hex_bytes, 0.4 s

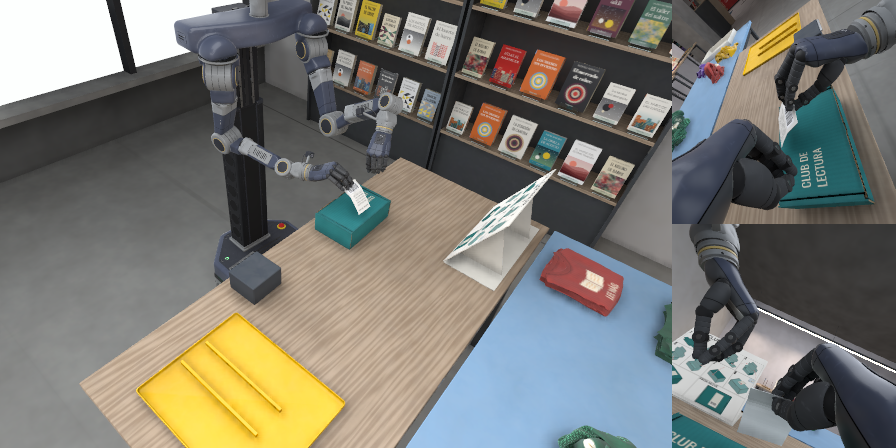R 111 908 1247, 84 47 -27, 39 -88 -28, 0, tips 15 41 124, 21 52 125, 4 54 125, -12 51 121, -28 49 109. L 194 899 1333, 0 100 0, 31 0 95, 0, tips 14 -42 123, 22 -51 126, 3 -50 125, -13 -51 121, -27 -53 110. Base. Camera 1088, 5 66 75, 100 -7 0

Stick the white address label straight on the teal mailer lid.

7BF76D82678483B96AFF88008008008008008008008008008008008008008008007FE804800800800800FEA800800800800800800800800800800800800800800800800800800
